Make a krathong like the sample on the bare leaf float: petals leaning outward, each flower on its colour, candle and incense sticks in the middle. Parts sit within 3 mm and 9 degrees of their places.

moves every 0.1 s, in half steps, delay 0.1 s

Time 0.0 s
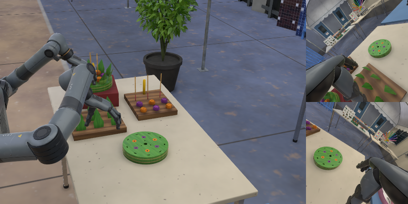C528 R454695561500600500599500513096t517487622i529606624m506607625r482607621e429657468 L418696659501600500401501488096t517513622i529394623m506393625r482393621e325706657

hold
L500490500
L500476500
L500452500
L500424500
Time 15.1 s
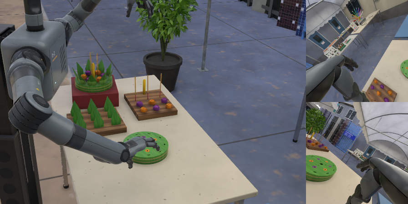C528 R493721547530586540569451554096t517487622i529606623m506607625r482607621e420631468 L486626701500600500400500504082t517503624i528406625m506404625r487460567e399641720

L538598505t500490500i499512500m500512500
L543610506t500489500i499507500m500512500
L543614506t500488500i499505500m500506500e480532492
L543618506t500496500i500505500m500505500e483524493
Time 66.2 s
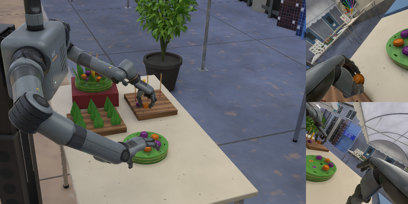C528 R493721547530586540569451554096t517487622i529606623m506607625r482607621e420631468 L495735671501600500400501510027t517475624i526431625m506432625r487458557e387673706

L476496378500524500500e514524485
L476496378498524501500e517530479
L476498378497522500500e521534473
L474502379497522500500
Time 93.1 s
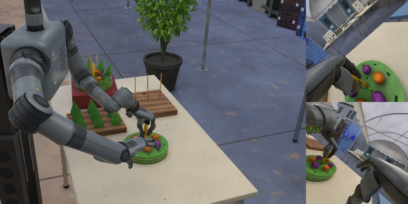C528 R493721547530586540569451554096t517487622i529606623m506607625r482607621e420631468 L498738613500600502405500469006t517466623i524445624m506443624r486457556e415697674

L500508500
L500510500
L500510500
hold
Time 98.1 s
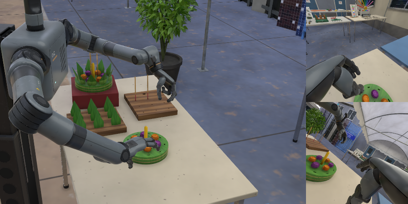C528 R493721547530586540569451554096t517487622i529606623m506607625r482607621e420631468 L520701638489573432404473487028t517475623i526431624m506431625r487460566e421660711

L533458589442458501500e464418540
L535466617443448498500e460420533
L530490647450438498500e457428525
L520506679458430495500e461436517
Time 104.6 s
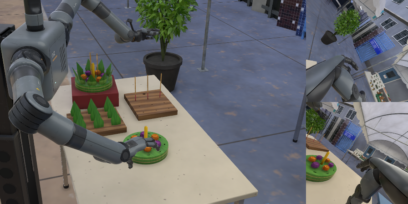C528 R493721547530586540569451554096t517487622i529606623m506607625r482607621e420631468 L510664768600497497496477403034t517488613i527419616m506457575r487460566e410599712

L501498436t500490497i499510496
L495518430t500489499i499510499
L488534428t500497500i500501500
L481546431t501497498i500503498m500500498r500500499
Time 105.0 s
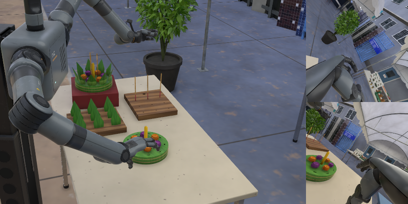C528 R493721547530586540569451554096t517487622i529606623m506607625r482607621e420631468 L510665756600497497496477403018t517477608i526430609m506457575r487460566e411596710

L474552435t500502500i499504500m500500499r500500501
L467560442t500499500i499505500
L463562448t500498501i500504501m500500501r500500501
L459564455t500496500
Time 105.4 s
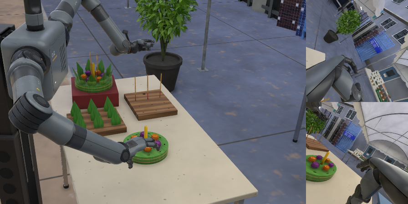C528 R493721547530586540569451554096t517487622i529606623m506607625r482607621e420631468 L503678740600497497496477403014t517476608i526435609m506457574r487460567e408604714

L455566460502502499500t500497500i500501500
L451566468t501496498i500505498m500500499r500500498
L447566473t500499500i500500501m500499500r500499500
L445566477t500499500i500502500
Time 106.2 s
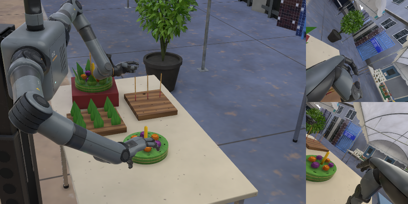C528 R493721547530586540569451554096t517487622i529606623m506607625r482607621e420631468 L481706729600496496496478403009t517471608i525437609m506456575r487460567e396629720

L449564497
L458554500
L472544502
L486532500
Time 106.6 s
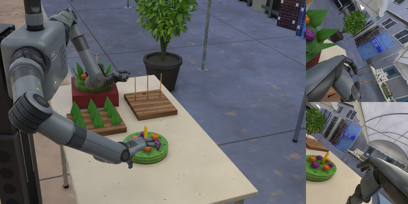C528 R493721547530586540569451554096t517487622i529606623m506607625r482607621e420631468 L472719728600496496495478403009t517472608i526436609m506456575r487460567e390640719

L494520499
hold
L500502500
hold
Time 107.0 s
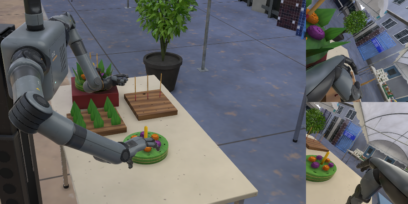C528 R493721547530586540569451554096t517487622i529606623m506607625r482607621e420631468 L470722729600496496496478403009t517472608i526436609m506456575r487460567e389642719

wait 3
L500500503
hold
hold
L500498500
hold
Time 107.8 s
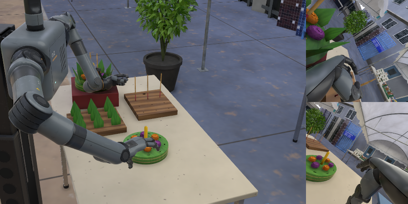C528 R493721547530586540569451554096t517487622i529606623m506607625r482607621e420631468 L470722729600496496496478403009t517472608i526436609m506456575r487460567e389642719

hold
L508500497
L519500496
L535500498498502501500
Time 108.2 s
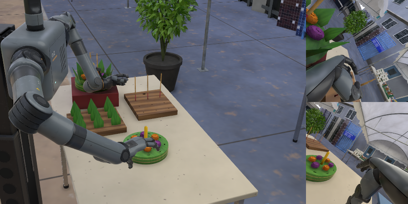C528 R493721547530586540569451554096t517487622i529606623m506607625r482607621e420631468 L472722729600496496496478403009t517472608i526436609m506456575r487460567e389643719

L544500496
L539498497
L526498499
hold
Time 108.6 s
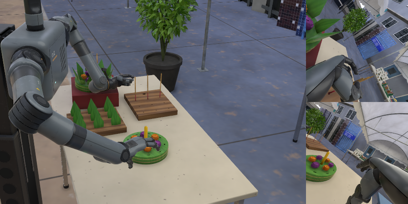C528 R493721547530586540569451554096t517487622i529606623m506607625r482607621e420631468 L480722728600496495495477403009t517472608i526436609m506456575r487460567e391645719

L503500500
hold
Lt500495500i499505500
hold
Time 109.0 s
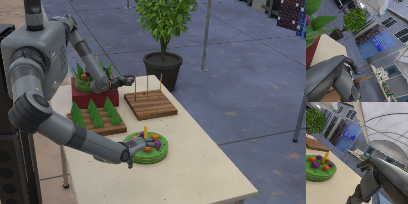C528 R493721547530586540569451554096t517487622i529606623m506607625r482607621e420631468 L481722728600497496495477403008t517471608i525437609m506456575r487460567e391645719

hold
Li499505500
Lt500499500i499505500
Lt500498500i499505500
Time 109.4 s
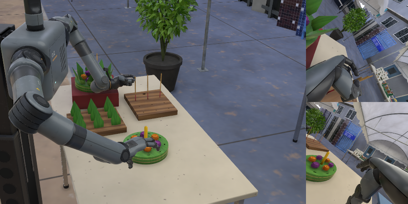C528 R493721547530586540569451554096t517487622i529606623m506607625r482607621e420631468 L481722728600497495495477403000t517467608i525443609m506456575r487460567e391645719

Lt500497500i499505500
Lt500496500i499505500
Lt500496500
Lt500496500
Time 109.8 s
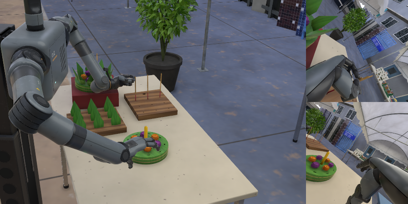C528 R493721547530586540569451554096t517487622i529606623m506607625r482607621e420631468 L481722728600497495495477403000t517464608i524448610m506456575r487460567e391645719

L500492500t501498498i500502498m500500499r500500499
L498482501t501496497i500505496m500500497r500500497
L497482500t501495496i499506495
L499490498m500500497r500500497
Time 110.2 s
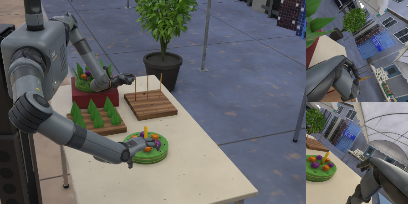C528 R493721547530586540569451554096t517487622i529606623m506607625r482607621e420631468 L480720728600497495495477403000t517464608i524448609m506456574r487460565e392643719

Lt502494497m500500497r500500497
Li500506497m500500497r500500497
Lm500500497r500500497
L500494500
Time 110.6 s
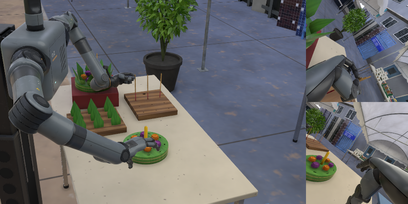C528 R493721547530586540569451554096t517487622i529606623m506607625r482607621e420631468 L480719728600497495495477403000t517464608i524449609m506456570r487460561e392642719

L500480500m500500497r500500497
L500466500
L502456496m500500497r500499498
L510456479500504500500
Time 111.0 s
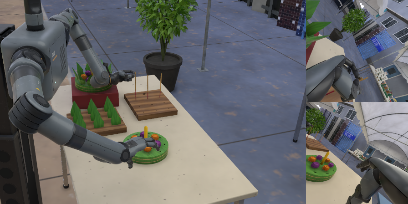C528 R493721547530586540569451554096t517487622i529606623m506607625r482607621e420631468 L480713728600497495495477403000t517464608i524449609m506456566r487459558e393635720

L526460453502508499500m500500497r500499499
L537468428500520500500
L546474409499536498500
L547482399500550500500m500499499r500499499
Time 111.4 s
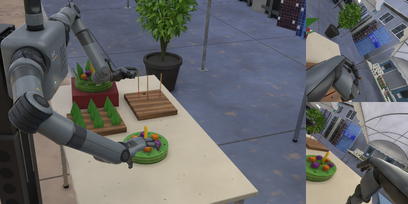C528 R493721547530586540569451554096t517487622i529606623m506607625r482607621e420631468 L488705712598497480480477405000t517464608i524449609m506456564r487459557e396630720

L545488393500558500500
L543490390500562500500
L540492389500564500500
L536496387501566502500
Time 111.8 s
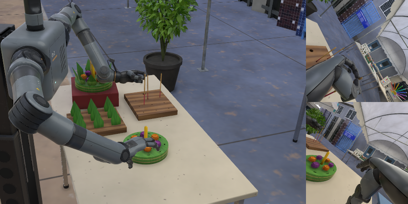C528 R493721547530586540569451554096t517487622i529606623m506607625r482607621e420631468 L496703687580496440441477423000t517464608i524449609m506455563r486458556e397631720

L535498386501564502500
L534498384501564502500
L530500382501564502500
L527502381501564502500
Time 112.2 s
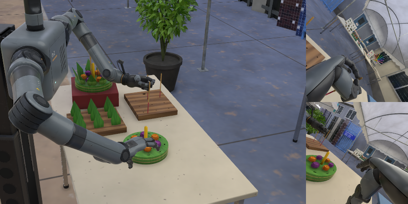C528 R493721547530586540569451554096t517487622i529606623m506607625r482607621e420631468 L502702661544497410412477458000t517464608i524449609m506455563r486458556e400640720

L523504379501562502500
L521504376503562500500
L517506374503562500500
L510508378501554502500
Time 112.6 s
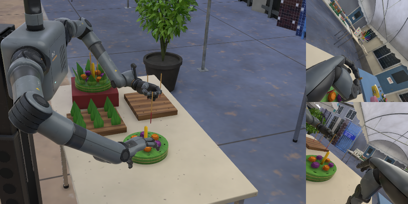C528 R493721547530586540569451554096t517487622i529606623m506607625r482607621e420631468 L505703634500498400403478501000t517464608i524449609m506455563r486458556e416650715

L503510386501542502500
L498514403503526500500
L495518430503514500500
L495524462
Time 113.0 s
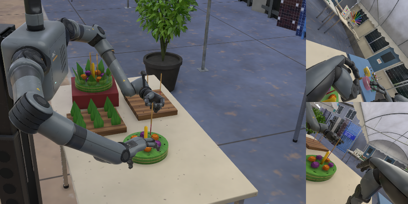C528 R493721547530586540569451554096t517487622i529606623m506607625r482607621e420631468 L504706613478498402405477522000t517464608i524449609m506455563r486458556e429656709

L497528485
L499524498
hold
L500502500
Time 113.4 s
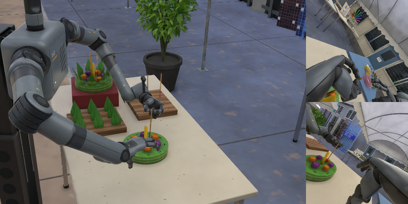C528 R493721547530586540569451554096t517487622i529606623m506607625r482607621e420631468 L504710612478498403405477522000t517464608i524449610m506455563r486458556e430659707

hold
L500500500
L500500500499500498500
L500500500498500497500
L500502500495500496500
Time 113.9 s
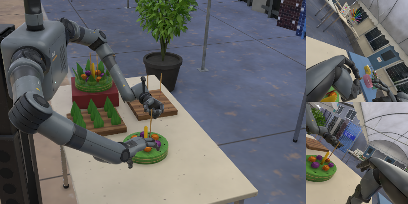C528 R493721547530586540569451554096t517487622i529606623m506607625r482607621e420631468 L504710612478498402405478522000t517464608i524449610m506455563r486458556e430660707

L500502500494500495500
hold
L500500500499500498500
hold
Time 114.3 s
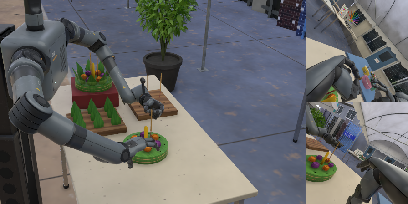C528 R493721547530586540569451554096t517487622i529606623m506607625r482607621e420631468 L504710612478496403404481523000t517464608i524449610m506455563r486458556e430662706

hold
L499502498
L499506498
L500510500
L500510500499502498500
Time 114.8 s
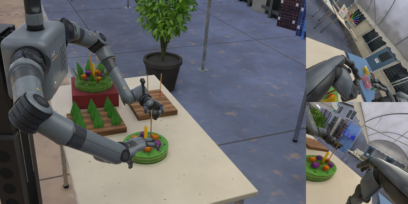C528 R493721547530586540569451554096t517487622i529606623m506607625r482607621e420631468 L504711611478496403404481523000t517464608i524449610m506455563r486458556e430662705

L500510500
L500510500500500500500
L500510500
L500510500
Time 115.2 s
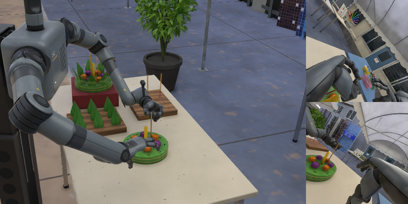C528 R493721547530586540569451554096t517487622i529606623m506607625r482607621e420631468 L504714611477496403404482523000t517464608i524449610m506455563r486458556e431664704

L498508501i500507495
L498510501
L500510500
L499510498
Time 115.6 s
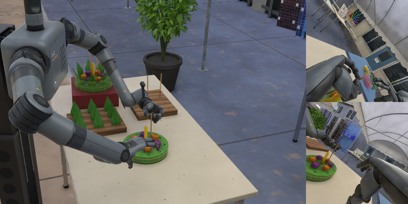C528 R493721547530586540569451554096t517487622i529606623m506607625r482607621e420631468 L504716612477496403404482523000t517464608i524449609m506455563r486458556e431665704

L498510501
L498510501
L498510501
L497510502
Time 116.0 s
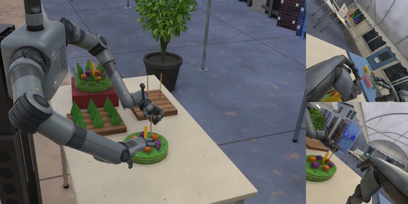C528 R493721547530586540569451554096t517487622i529606623m506607625r482607621e420631468 L503718612477496403404482523000t517464608i524449609m506455563r486458556e431666703

L498510501
L498510501
L500506500
hold
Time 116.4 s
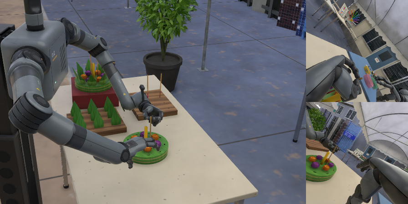C528 R493721547530586540569451554096t517487622i529606623m506607625r482607621e420631468 L503720612477496403404482523000t517464608i524449609m506455563r486458556e431667702

L500502500
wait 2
Lt501497499i500503498
Lt499500500i500501500
Lt500501500i500499500
Lt500502500i500498500
Lt500503500i500497500
Lt500506500i501491500m500501504r500501504
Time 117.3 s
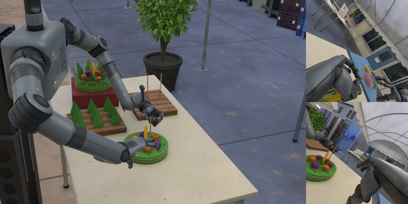C528 R493721547530586540569451554096t517487622i529606623m506607625r482607621e420631468 L503720612477496403404482523000t517466608i524448609m506455563r486458556e431667702

Lt500507500i501490500m500502507r500502506
Lt500504500m500501509r500502507
Lt500501500r500501506
Lm500499505r500500504
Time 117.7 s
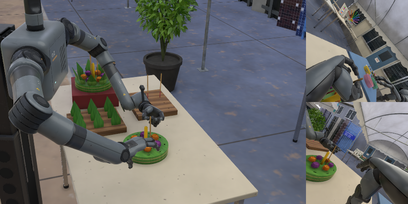C528 R493721547530586540569451554096t517487622i529606623m506607625r482607621e420631468 L503720612477496403404482523008t517472608i525438609m506457571r487460563e431667702

L501494504
L503488515r500500501
L502480530i500499500m500500501r500500501
L498474546500498500500
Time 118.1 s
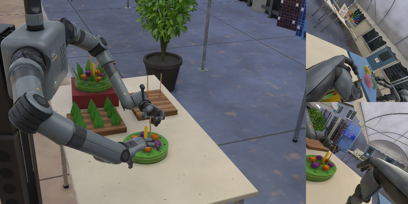C528 R493721547530586540569451554096t517487622i529606623m506607625r482607621e420631468 L503718614477496403404482523008t517471608i525437609m506456574r487460566e430664704

L484472565500488500500
L469476585500474500500
L459478599498456501500e401456550
L455482607498440501500
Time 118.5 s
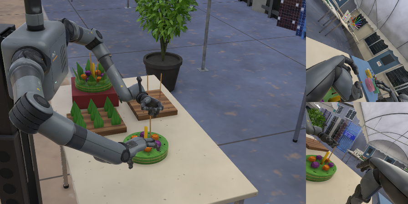C528 R493721547530586540569451554096t517487622i529606623m506607625r482607621e420631468 L500713630491496400402482509008t517471608i525436609m506456575r487460567e416656714

L453488611500432503500
L453494611500428503500
L457498613500424503500e411464509
L464504616500422503500e436470503
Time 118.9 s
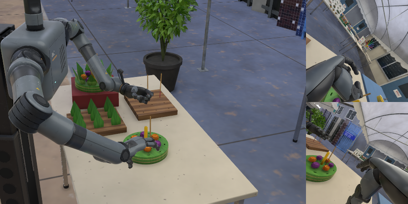C528 R493721547530586540568451554096t517487622i529606623m506607625r482607621e420631468 L492710654541496409410480461008t517471608i525436609m506456575r487460567e393647718

L468508615500424503500e452486497
L473514614498422501500e459504494
L478518615498422501500
L481520613498422501500
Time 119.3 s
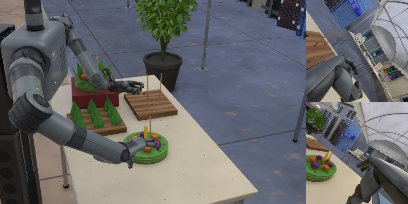C528 R493721547530586540569451554096t517487622i529606623m506607625r482607621e420631468 L487712680583497445445479419008t517471608i525436609m506456575r487460567e384646717

L486526612498430501500
L491530613498442501500
L498534616498460501500e501526492
L503538620498478501500e509510499
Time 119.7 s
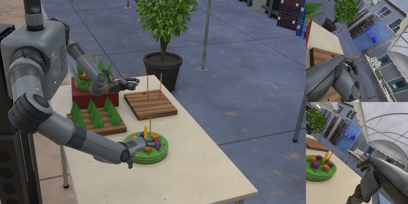C528 R493721547530586540569451554096t517487622i529606623m506607625r482607621e420631468 L486717706599498487487478403008t517471608i525436609m506456575r487460567e381654715

L505540616e513508501
L507540605e512512499
L507532583e512516496
L506524554e509514496
